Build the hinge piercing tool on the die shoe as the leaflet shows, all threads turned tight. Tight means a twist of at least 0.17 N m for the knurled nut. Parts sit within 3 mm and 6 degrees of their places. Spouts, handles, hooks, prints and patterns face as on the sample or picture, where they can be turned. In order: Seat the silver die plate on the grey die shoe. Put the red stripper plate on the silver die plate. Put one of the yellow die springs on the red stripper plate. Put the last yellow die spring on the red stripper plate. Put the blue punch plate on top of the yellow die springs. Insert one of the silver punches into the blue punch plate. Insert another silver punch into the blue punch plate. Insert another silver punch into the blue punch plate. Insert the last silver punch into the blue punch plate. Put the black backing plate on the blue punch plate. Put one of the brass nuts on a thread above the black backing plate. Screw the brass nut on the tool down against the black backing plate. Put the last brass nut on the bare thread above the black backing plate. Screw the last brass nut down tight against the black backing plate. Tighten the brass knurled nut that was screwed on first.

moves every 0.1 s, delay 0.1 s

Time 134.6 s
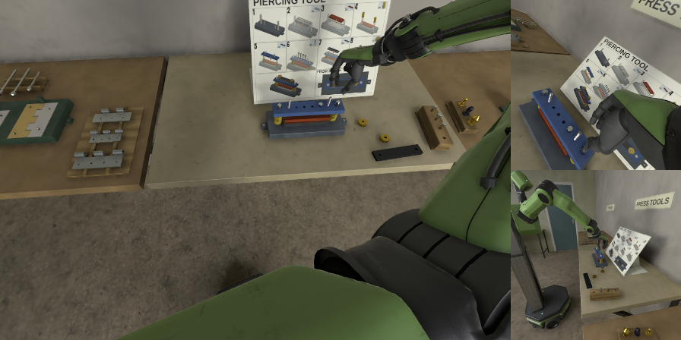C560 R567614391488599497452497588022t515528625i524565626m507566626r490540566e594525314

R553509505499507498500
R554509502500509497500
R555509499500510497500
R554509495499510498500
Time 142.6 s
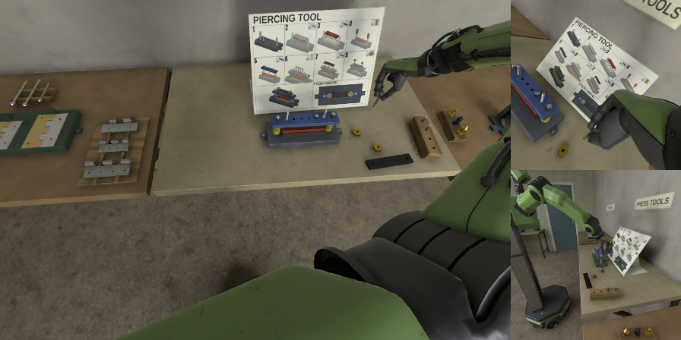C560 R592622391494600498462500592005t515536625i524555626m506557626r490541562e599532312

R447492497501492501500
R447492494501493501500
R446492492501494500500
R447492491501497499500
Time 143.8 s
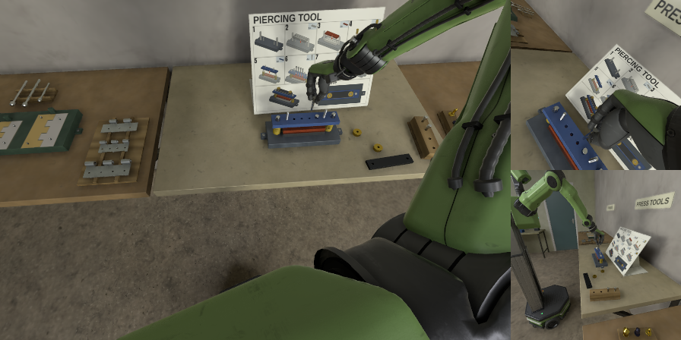C560 R544621386500600499456501590005t514536625i524555626m506557626r490541561e575517324

hold
R499500500501500500500
R500500501501500499500
hold
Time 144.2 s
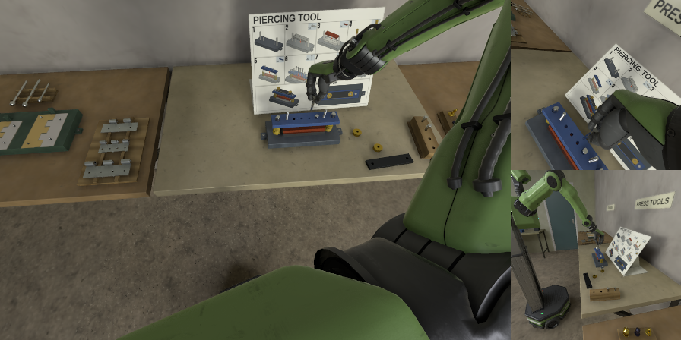C560 R544621386501600500457500590005t514536625i524555626m506557626r490542561e575516324

R500500500
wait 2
R499501499
Rt501504499
hold
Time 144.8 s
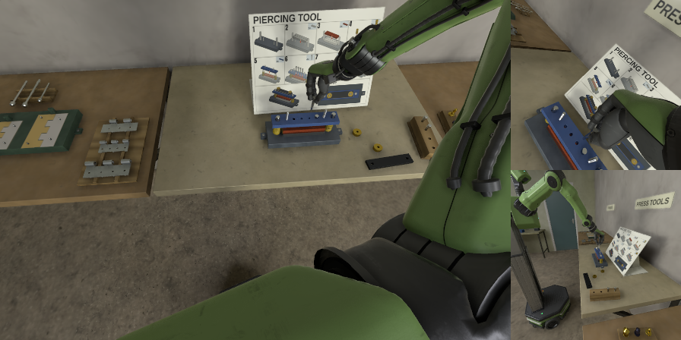C560 R544622386501600500457500590005t514536625i524555626m506557626r490542561e575517324

hold
R500502500
R500509500e500509500
R500517500e501518499
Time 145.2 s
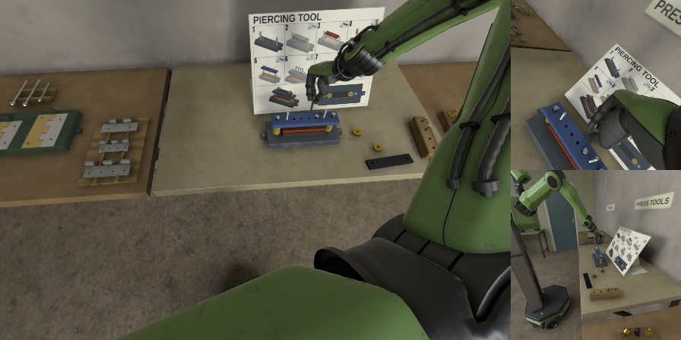C560 R544622386502600500457501590005t514536625i524555626m506557626r490542561e575518324

R500525500e499523501
R500527501e496524503
R499527501e496524503
R499524500e498523501
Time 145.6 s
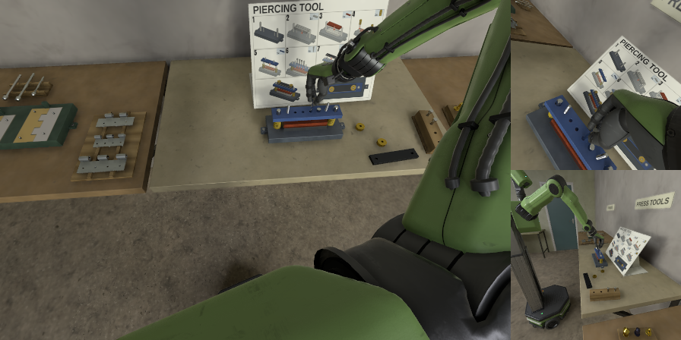C560 R544623386502600500457501590005t514536625i524555626m506557626r490542561e574518325

R499520500e501522499
R500514500e503517497
hold
hold
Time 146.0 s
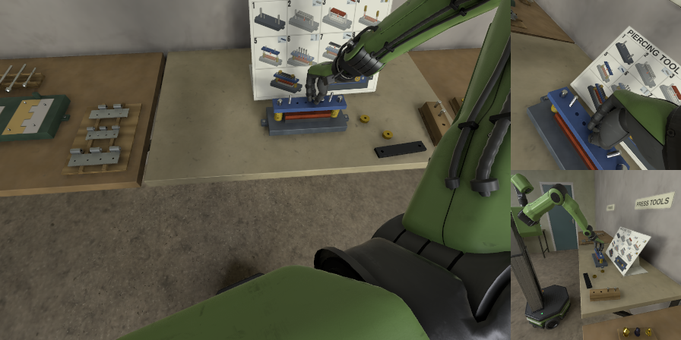C560 R544622386501600500457501590005t514536625i524555626m506557626r490542561e575517324

hold
hold
hold
Rt501503499
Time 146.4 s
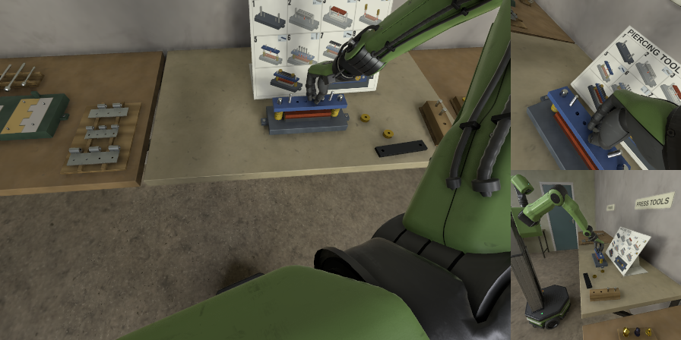C560 R544622386501600500457500590005t514536625i524554626m506557626r490542561e575517324

Rt500501500i500499500m500499500
Rt500499500i500501500m500501500
Rt500497500i500503500m500503500
Rt500496500i500504500m500504500
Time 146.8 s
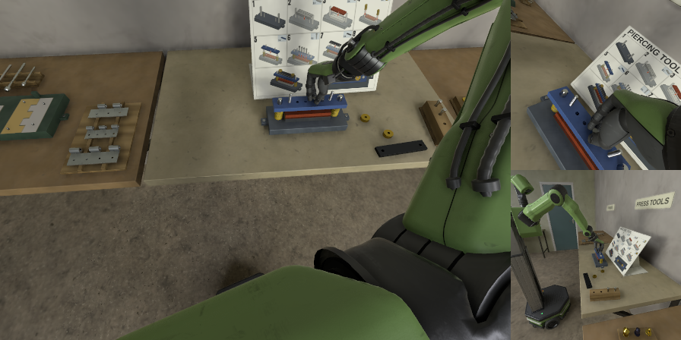C560 R544622386501600500457500590006t514535625i524555626m506557626r490542561e575517324

Rt500495500i500508500m500506500r500500501
Rt501493500i500512500m500507500r500499502
Rt501493499i500511499r500499503
Rt501497500i500508499m500502500r500499503
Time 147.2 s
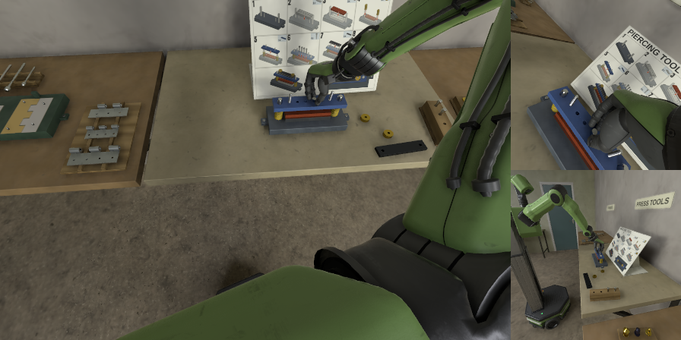C560 R544622386501600500457500590021t514529625i524565626m506565626r490541563e575517324

Rt501500500i500502500
Rt500502500i500498500m501500499r500500502
Ri500496500
Ri500497500
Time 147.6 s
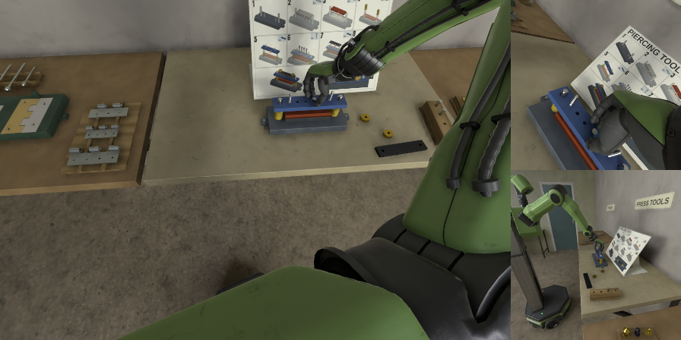C560 R544622386501600500457500590025t515527624i524569625m506566626r490540565e575517324

hold
hold
R500499500
R500495500e500495500
R500487500e500488500
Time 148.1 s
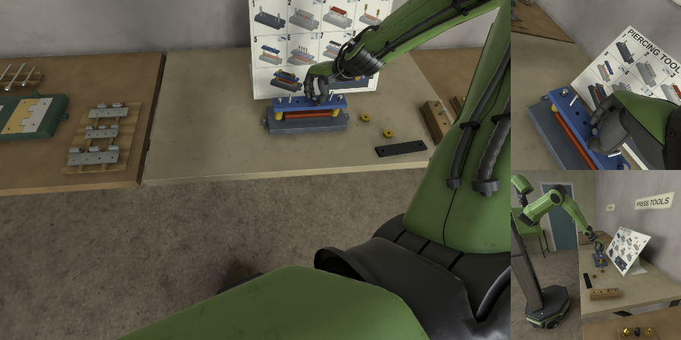C560 R544622386501600500457500590022t515528624i524566625m507566625r490540566e575516324

R499479500e500480500
R499474499e502477498
R500471499e504476497
R501473499e503476498
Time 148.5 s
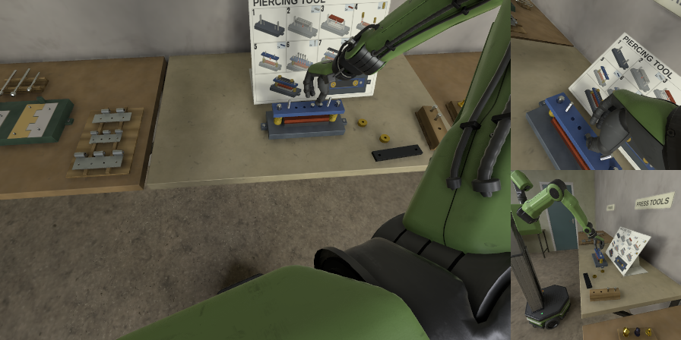C560 R544621386501600500457500590022t515528624i524566625m507566625r490540566e576515323

R500474499e502477499
R500476499e500477500
R500476499e500477500
R500477499e500478500
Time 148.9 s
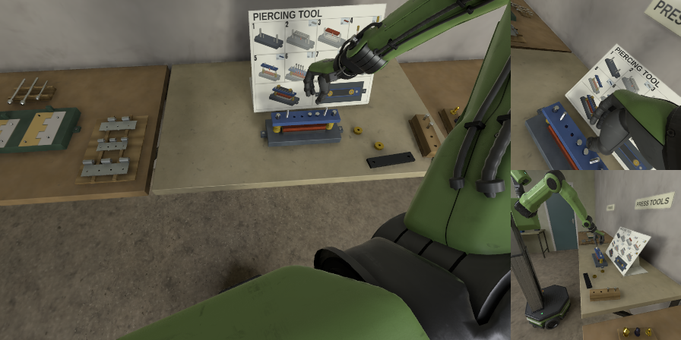C560 R544620386500600501456500590022t515528624i524566625m507566625r490540566e576516323

R500480499e497478502
R500487500e496484503
Re497493502
hold
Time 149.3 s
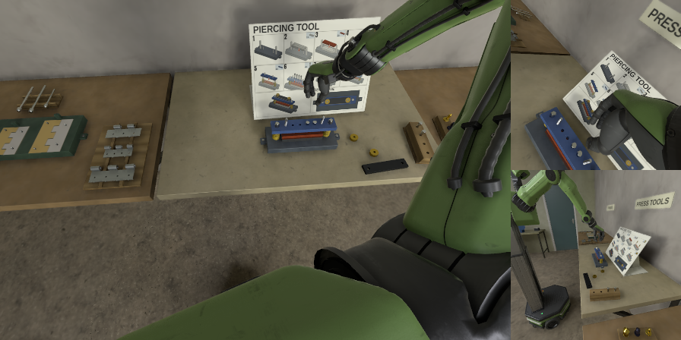C560 R544621386501600500457500590022t515528624i524566625m507566625r490540566e575517324

hold
hold
hold
B502500500
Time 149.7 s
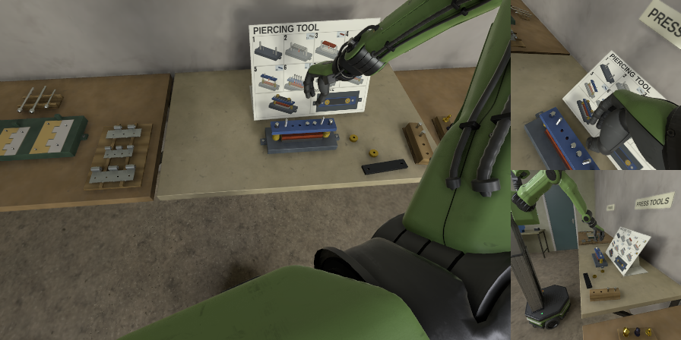C560 R544622386501600500457501590022t515528624i524566625m507566625r490540566e575517324

B510500498
B523500495
B538500492
B549500490
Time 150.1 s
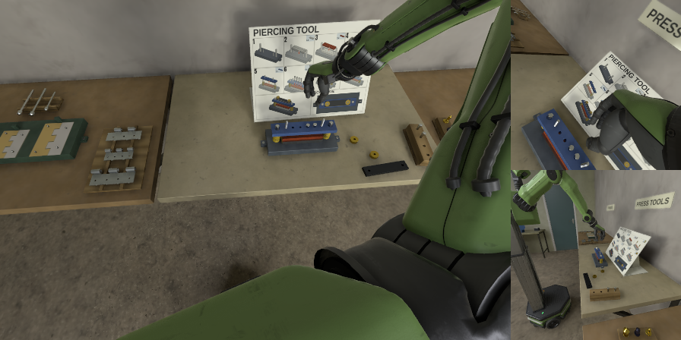C559 R544621387501600501457500590022t515528624i524566625m507566625r490540566e574517328

B557499488
B561499487
B561499488
B556499490
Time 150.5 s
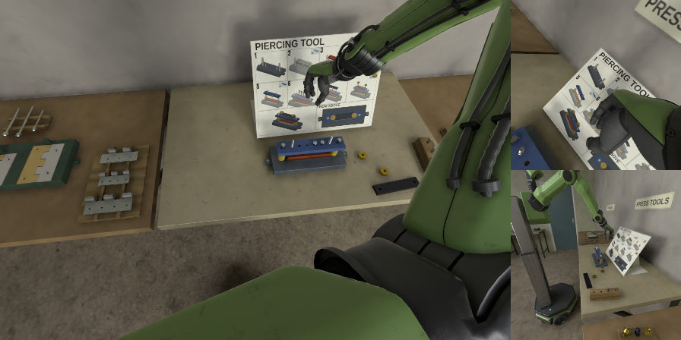C560 R544622386501600500457500590022t515528624i524566625m507566625r490540566e574516327

B547499490
B536500493
B523500497
hold
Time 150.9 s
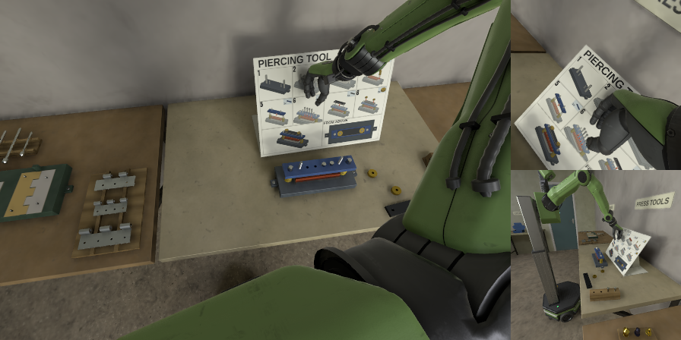C560 R544622386501600500457501590022t515528624i524566625m507566625r490540566e575516323

hold
hold
hold
hold
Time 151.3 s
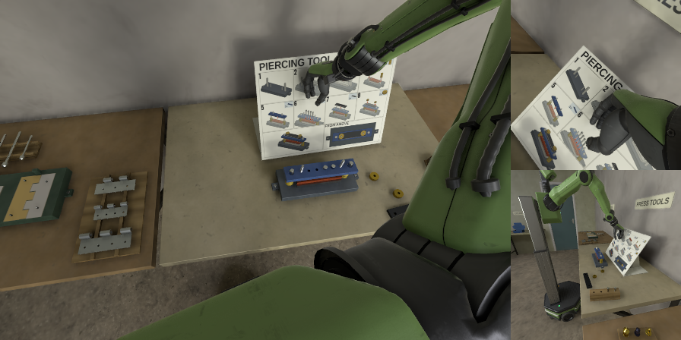C559 R544621387501600500457500590022t515528624i524566625m507566625r490540566e575517325

hold
hold
hold
hold
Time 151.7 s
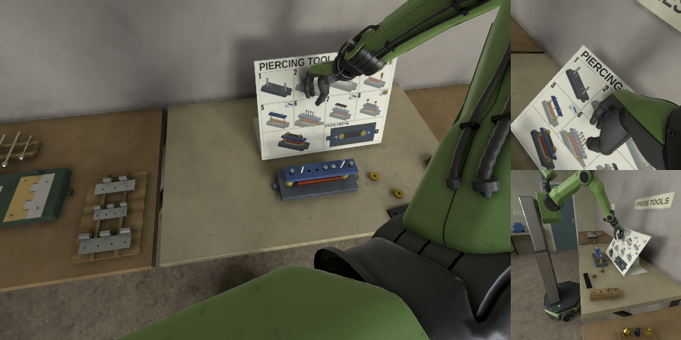C560 R544622386501600500457501590022t515528624i524566625m507566625r490540566e575517324

hold
R507502498500499500500
R515504495500498501500
R526507493500498502500
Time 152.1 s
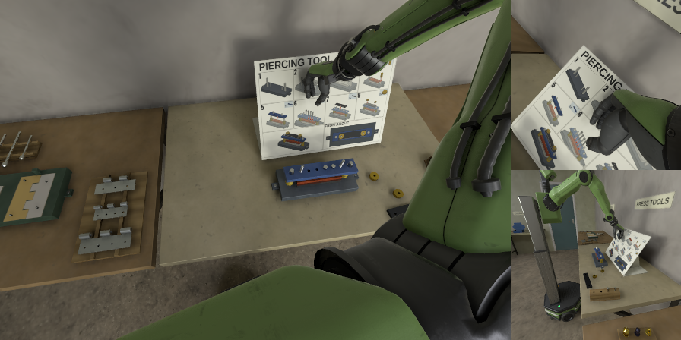C560 R546622386501600500456500590022t515528624i524566625m507566625r490540566e579518322

R536510493500498503500
R544513494500499503500
R549515496500500503500
R551515497499501502500
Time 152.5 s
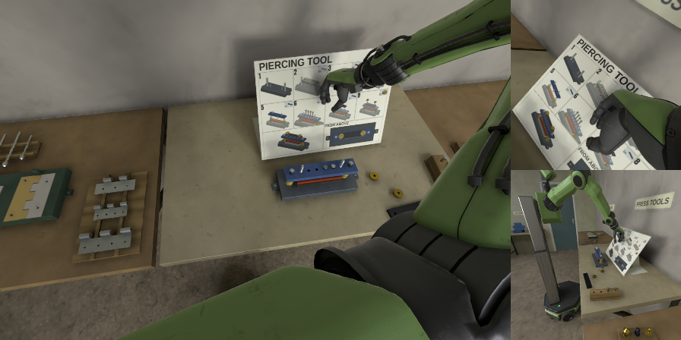C560 R559626383497600500454499589022t515528624i524566625m507566625r490540566e590524317

R552513498499502501500
R552512497499503501500
R552512495499505500500
R552511493499505500500
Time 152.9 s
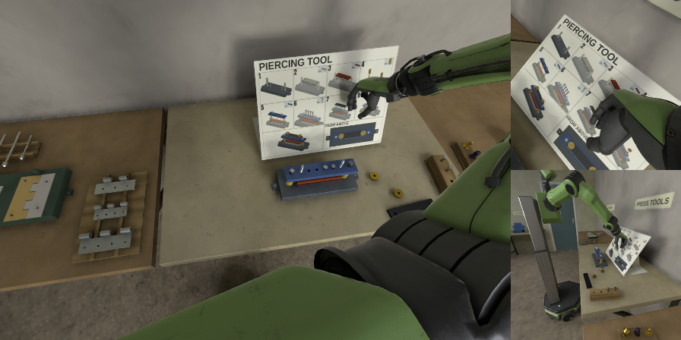C560 R584632382494600499457498590022t515528624i524566625m507566625r490540566e603536308

R551510491499505499500
R550510488499506499500
R550511484498506499500
R549511480498506500500
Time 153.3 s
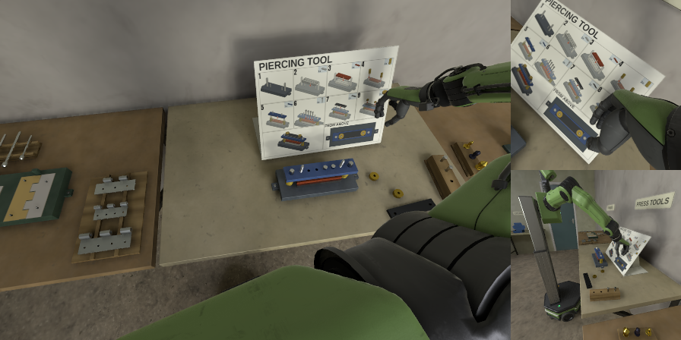C560 R603636378494600498464500593022t515528624i524566625m507566625r490540566e607542303

R547511478499506500500
R546511476499507499500
R545511474499507499500
R544511472499508499500
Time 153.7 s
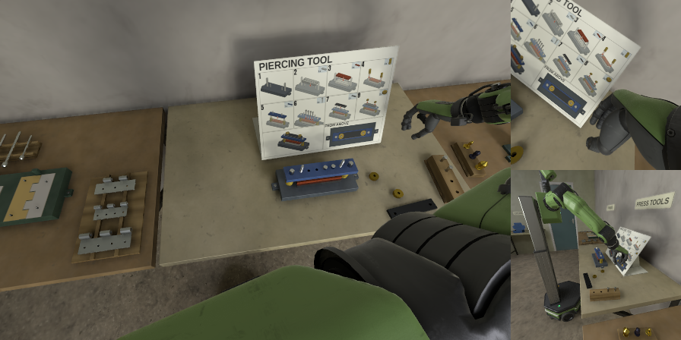C560 R626642368494600497474502596022t515528624i524566625m507566625r490540566e613550294

R543511470499508499500
R543511470500510498500
R542511472501511497500
R536509477501511496500
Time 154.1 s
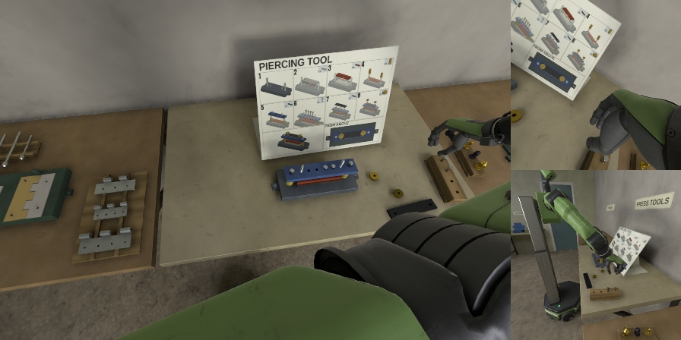C560 R642646357495600497485502599022t515528624i524566625m507566625r490540566e616555288

R529506483502509496500
R520503490502507497500
R511502495501505498500
R505501498
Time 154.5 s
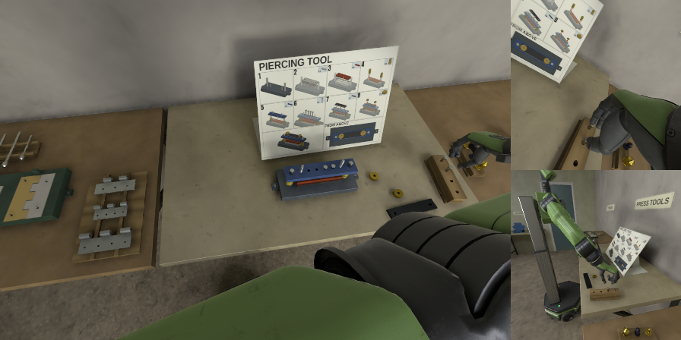C560 R655649349499600500498500600022t515528624i524566625m507566625r490540566e618559282

R501500499
hold
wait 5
R499500500
R498500501
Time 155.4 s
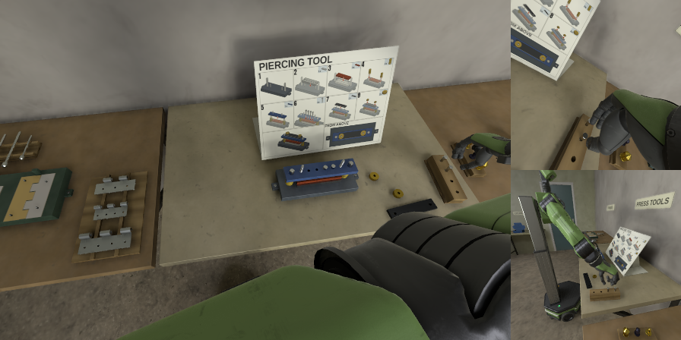C560 R656649349500600500500500600022t515528624i524566625m507566625r490540566e618560282

hold
hold
hold
R500502500
R500508500e500510500
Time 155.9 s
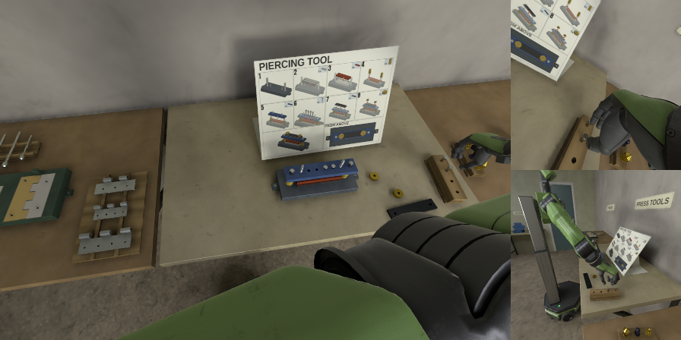C560 R656649349500600500500500600022t515528624i524566625m507566625r490540566e618559282

R500516500e500517499
R500521500e500522499
R500520500e500521500
R500513500e500514500
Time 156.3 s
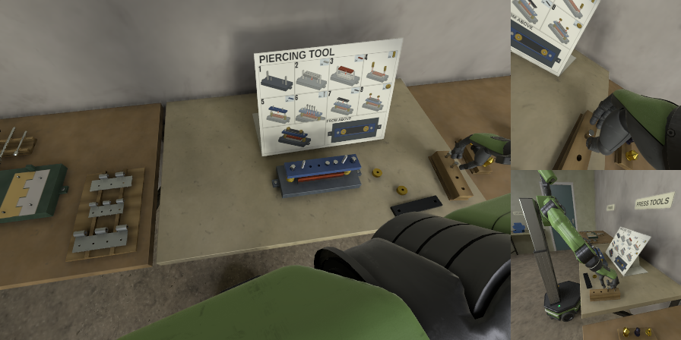C560 R656649349500600500500500600022t515528624i524566625m507566625r490540566e618559282

hold
hold
hold
hold
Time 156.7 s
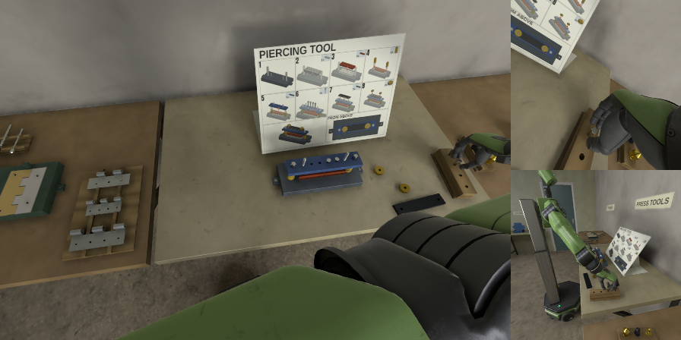C560 R656649349500600500500500600022t515528624i524566625m507566625r490540566e618560282

hold
hold
hold
hold
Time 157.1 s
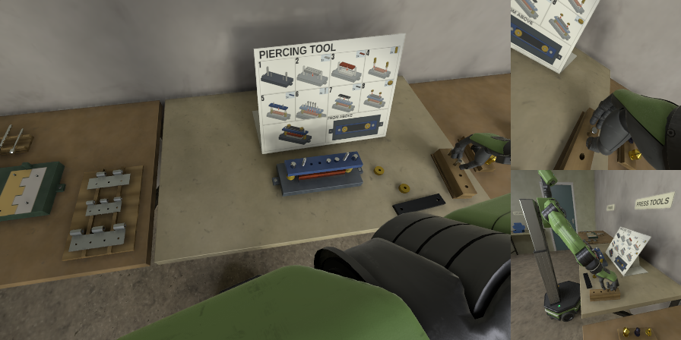C560 R656649349500600500500500600022t515528624i524566625m507566625r490540566e618560282

hold
Rt500504500i500496500m500496500
hold
Rt500504500i500495500m500496500
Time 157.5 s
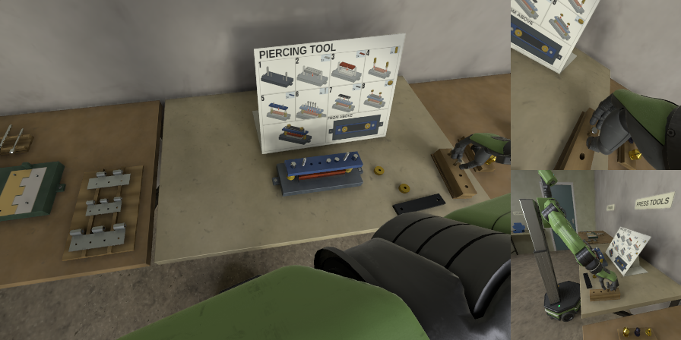C560 R656649349500600500500500600019t515530624i524564625m507564625r490540566e618560282

Rt500504500i500495500m500496500
Rt500504500i500495500m500496500
Rt500504500i500495500m500496500
Rt500504500i500495500m500496500
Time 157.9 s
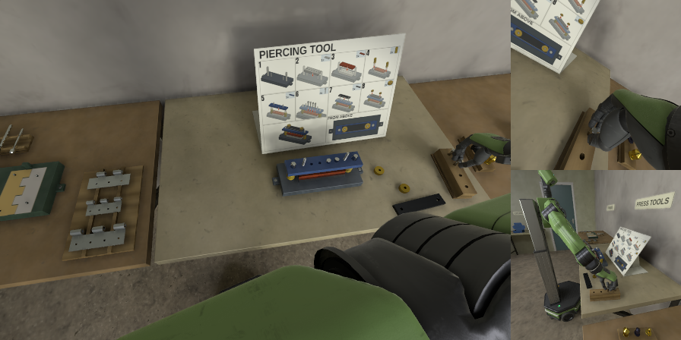C560 R656649349500600500500500600008t515535624i524558625m507559625r490540566e618560282

Rt500499500i500495500m500495500
Rt500503499i500499499m499499499
Rt500505498r500500498
Ri499500499r500500497
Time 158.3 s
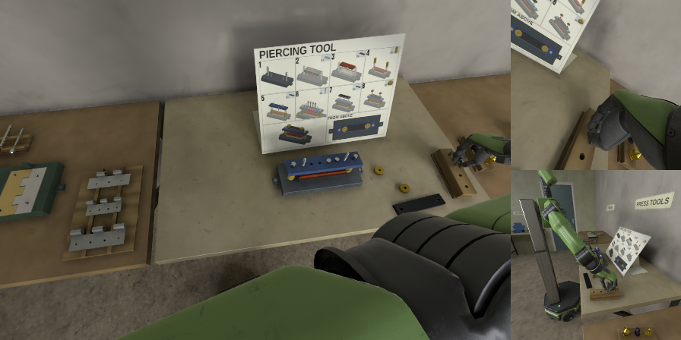C560 R656649349500600500500500600006t515534625i524555625m506556625r490540566e618560282

Rt501505499i499498500m500499500
Rm500498500r500500498
hold
hold
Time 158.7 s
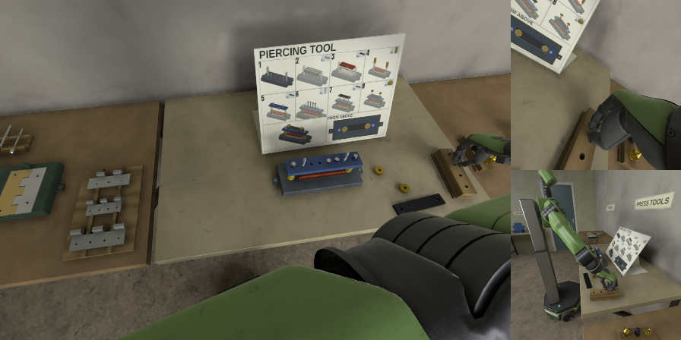C560 R656649349500600500500500600005t515536624i524556626m506557625r490540563e618560282

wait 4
R500499500
R500494500e500495500
R500486500e500487500
R499478500e500480500
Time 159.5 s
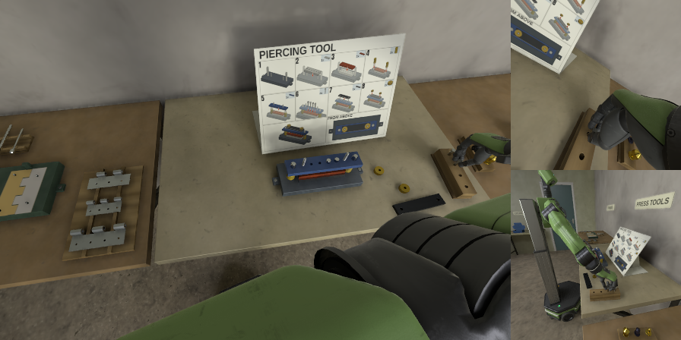C560 R656649349500600500500500600005t515536624i524556626m506557625r490540562e618560282

R499473499e500477501
R499471499e500476502
R499473499e500476501
R498478499e500478499
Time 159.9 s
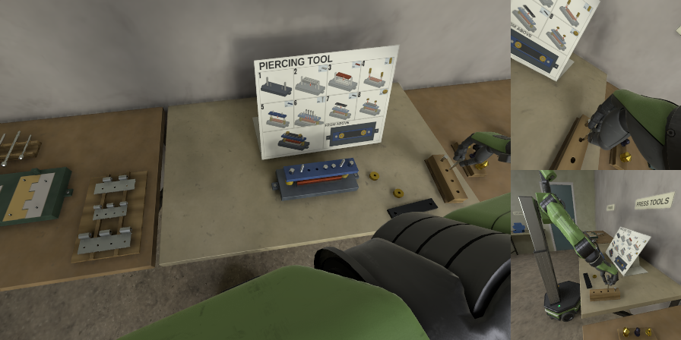C560 R657648349500600500500500600005t515536624i524556626m506557625r490540562e618559283

R498486499t500503499i499496498r500501499e501483497
hold
R500499499
Ri500498499
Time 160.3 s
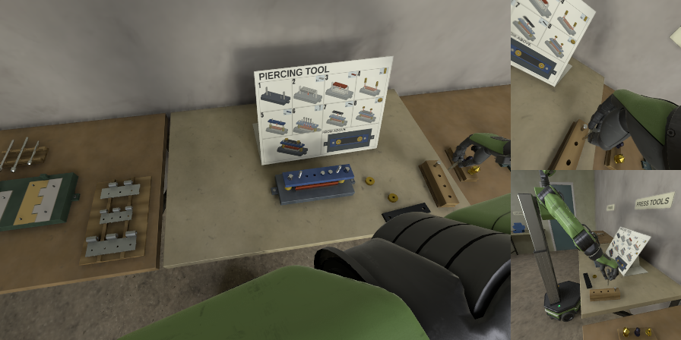C559 R656649349500600500500500600005t515536624i523555625m506557625r490541562e618560282

hold
hold
R495498500500498501500
R489498501499495502500
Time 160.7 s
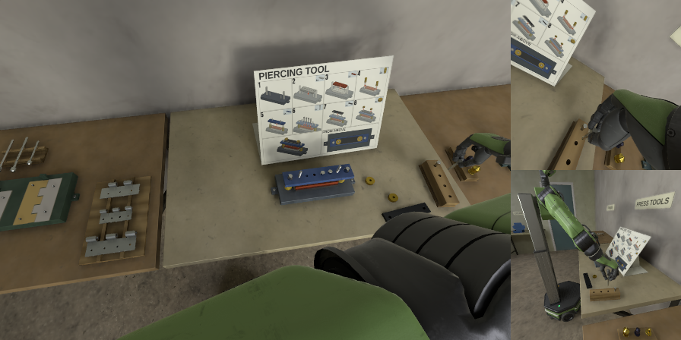C560 R656649349500600500500500600005t514536624i524555625m506557625r490541562e618560282

R482499502498491503500
R474499504497489504500
R465497509497487505500
R457494515497486505500
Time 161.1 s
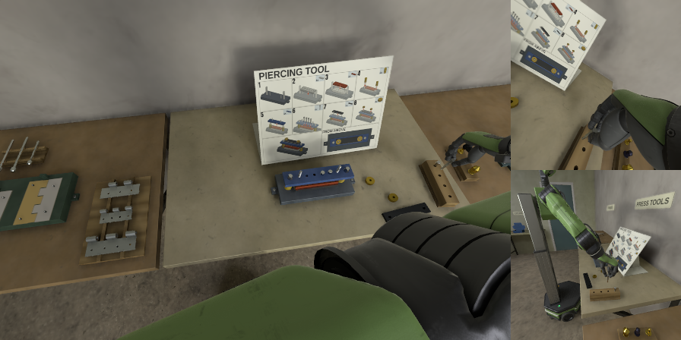C560 R649649350496600497489503599005t514536624i524555625m506557625r490541562e617558284

R454493522498488504500
R455494526499492502500
R456496528501496500500
R456497527503498499500
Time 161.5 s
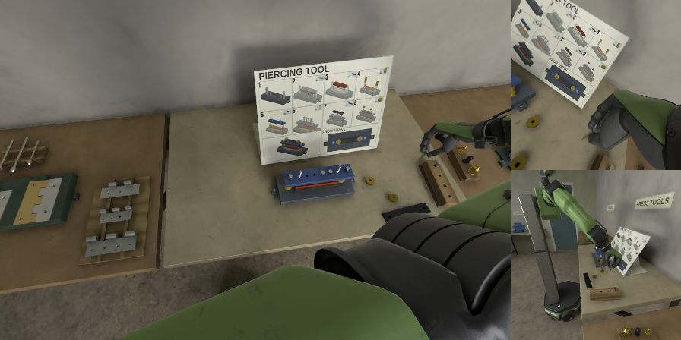C560 R631647358492599493472505596005t514536624i524555625m506557625r490541562e615553291

R455496526504499499500
R454496524505500499500
R452497520506502498500
R450497515506503498500
